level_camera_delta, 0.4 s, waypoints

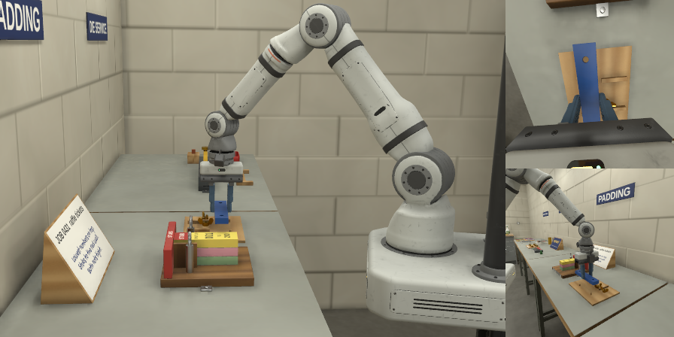R -79 431 1558, -1 100 0, -100 -1 -8, 34. Base. Camera 502, 0 20 98, 100 -1 0

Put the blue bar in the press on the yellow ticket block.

R487450367500500500466 B500500500
